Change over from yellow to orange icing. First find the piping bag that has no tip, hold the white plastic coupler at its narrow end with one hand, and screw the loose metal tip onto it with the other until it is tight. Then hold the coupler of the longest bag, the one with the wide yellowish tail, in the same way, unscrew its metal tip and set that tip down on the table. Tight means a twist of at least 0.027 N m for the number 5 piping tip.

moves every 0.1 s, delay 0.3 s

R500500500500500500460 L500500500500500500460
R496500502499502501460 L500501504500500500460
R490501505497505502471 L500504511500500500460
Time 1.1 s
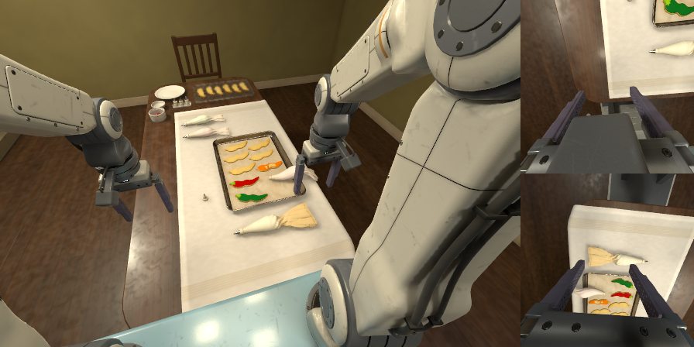C546 R538607345500600500404500472080e540501285 L439608326500600500596500528080e448502267

R481503511494510503500 L500508519500500500485
R473506515491514505500 L500511526
R466510520489517506500 L500514531
R463513522489517506500 L500516533
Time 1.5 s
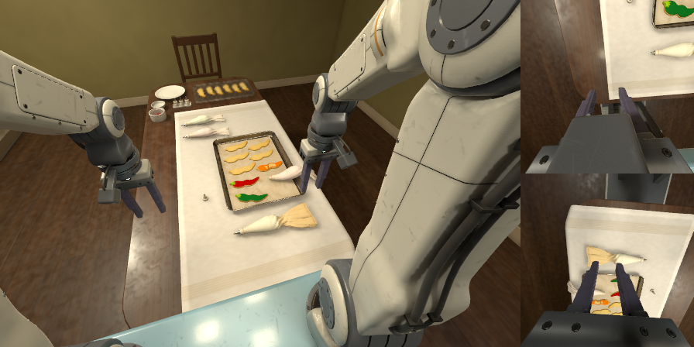C546 R536607346499600498403498476030e539501286 L439609328500600500596500528035e448502268

R462517524489518506500 L500518532
R461520525489518507500 L500519531
R460523526489518507500 L500520530
R459526527490518507500 L499520531
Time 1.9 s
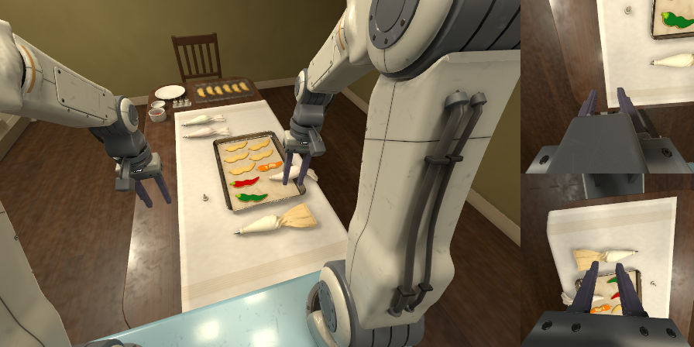C546 R524611353491599486401490497030e537504300 L439614339500600500596500528035e447506279

R458528527490517507500 L499520530
R458530527490517507500 L499521530
R458531527489518507500 L500522529
R458533528489518506500 L499522529501501500500
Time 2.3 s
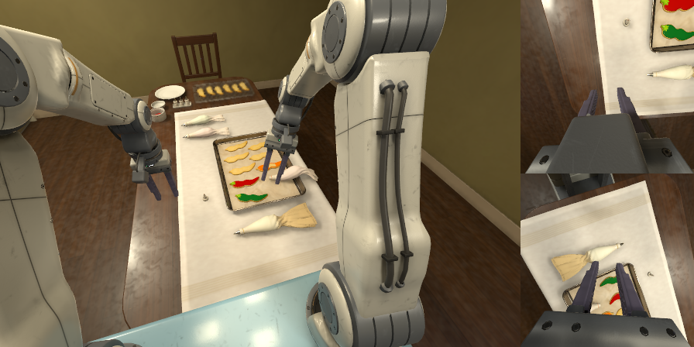C546 R509619362478595476404483521030e533513318 L439621350500600500596500528035e446512291

R459534527489518506500 L499522528
R459535527490518507500 L500523528
R460535526490518507500 L500523527500500500500
R460536525490518507500 L500524527
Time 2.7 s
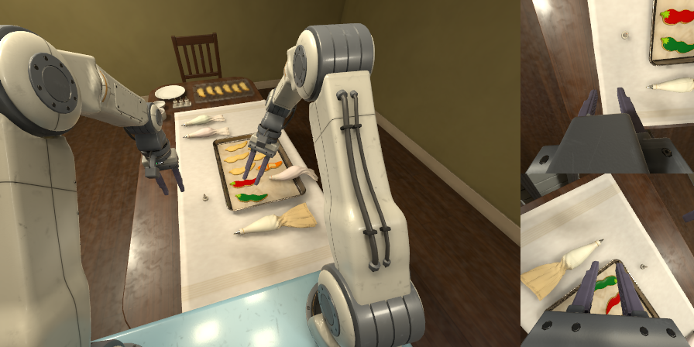C546 R494631372465589469412481544030e528526334 L439629361500600500596500527035e445520302

R461535524490518507500 L500524527
R463535522489518507500 L501525526
R465534520489518507500 L502526526
R466533519489518506500 L502527525
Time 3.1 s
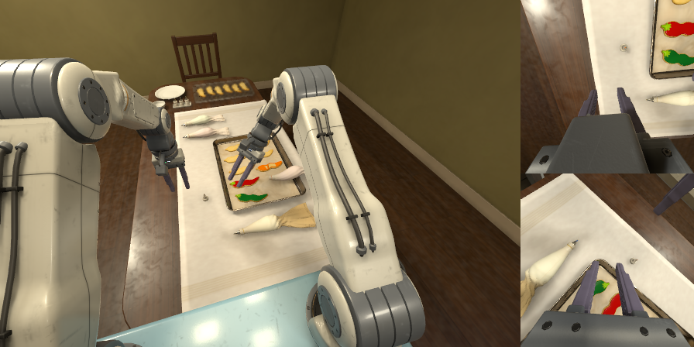C546 R479644381452581467426482564030e524544345 L438638371500600500596500527035e445529311

R468531516490518506500 L502527524
R470529514490518506500 L502527523
R473527511490518507500 L503529521
R475525509490518507500 L505530519
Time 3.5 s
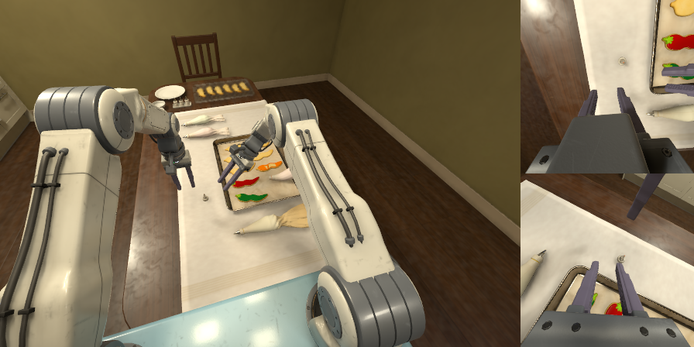C546 R467656388438572468443487581030e520563352 L439647380500600500596500527035e444540319

R479521505491516506500 L506528515501501500500
R484516503492514505500 L506523510
R490510501495510503500 L505516506
R495505500 L503508502500500500500
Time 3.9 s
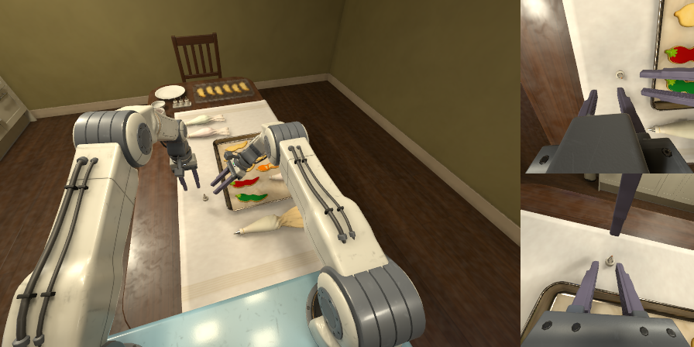C546 R457666392427563474463495593030e518578354 L440658387500600499596500527035e445553325

hold
hold
L500500500
hold
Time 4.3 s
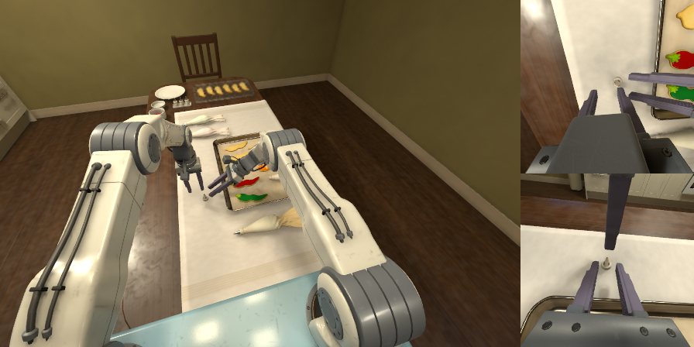C546 R453669393422559479474500597030e518582354 L442663389500600500596500526035e446560328

R496504499 L504504501
R491511497 L510512502
R487516495 L515520504
R486516496 L515524504
R489515497 L512526502
R493514498 L507525501
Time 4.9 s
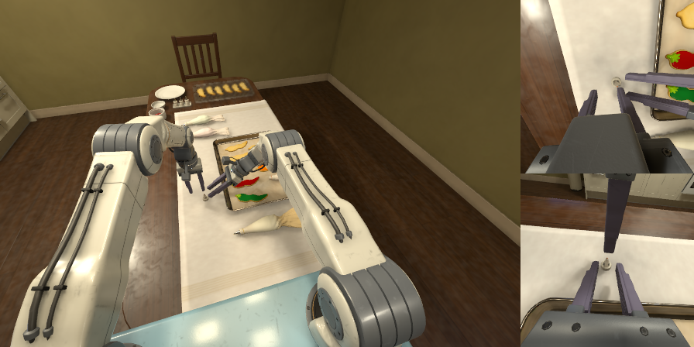C546 R452671392422559479474500596030e517584354 L443665390500600500596500526035e447561328

R496512499 L502522501
R498509500 L500517501
R500507499499500500500 L500511500
R500507499
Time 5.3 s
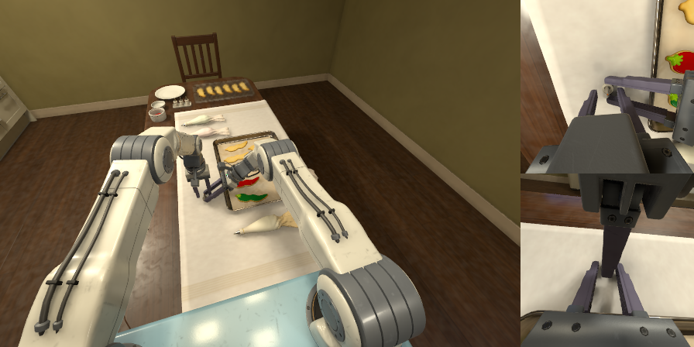C546 R448676391422559479474500596030e514590352 L448674391500600500596500526035e449569330

hold
L500500500500500500465
hold
hold
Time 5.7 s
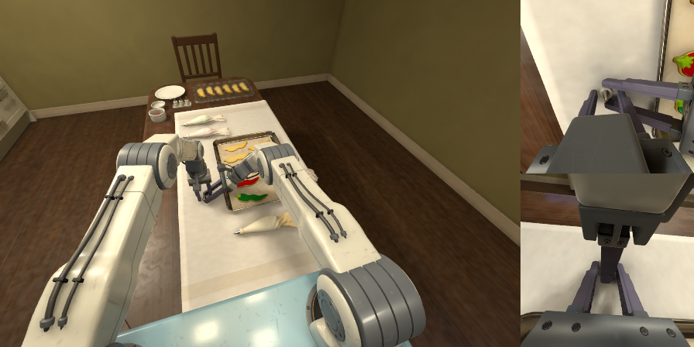C546 R447677391421558478474500596030e514592352 L448679391500600500596500526035e449573331

hold
L500497501
L500493501
L500489501
L500485501
L500483500
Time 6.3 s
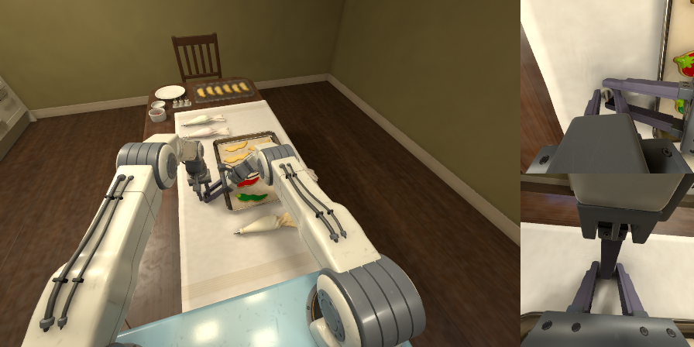C546 R447677391421558478473500596030e514593352 L448678391500600500596500526022e449573331

L500482500
L500478500
L499483500
L499488500
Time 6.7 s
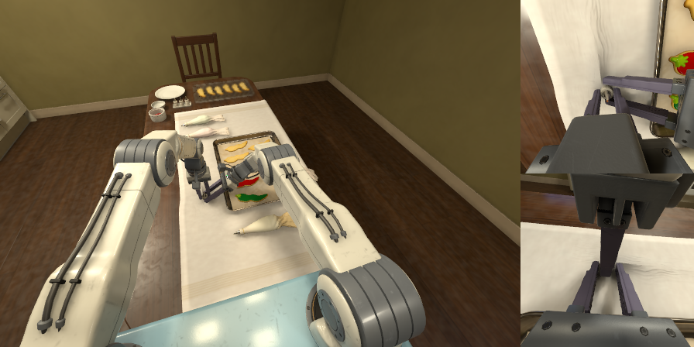C546 R447677391421557478474500596029e515593352 L448675391500600500596500526022e449570330

hold
hold
hold
R503498499500500499500 L500498500499496499500
